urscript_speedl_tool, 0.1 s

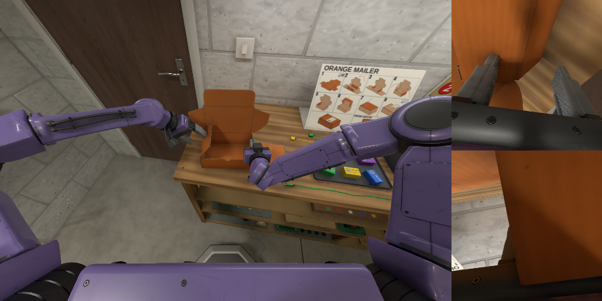R 116 491 422, 0 36 93, -100 0 0, 2. L -121 455 425, 52 81 27, -85 53 2, 70. Base. Head 0 52. Camera 558, 0 79 62, 100 0 0

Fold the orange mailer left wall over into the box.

speedl(in_tool([0.000, 0.000, 0.000, 0.00, 0.03, 0.00]), a=5) # right
rq_move(255) # right
speedl(in_tool([0.011, -0.043, 0.072, -0.54, -0.32, 0.24]), a=5) # left
rq_move(98) # left
set_base([0.000, 0.000, 0.00])
set_head([0.00, 0.00])
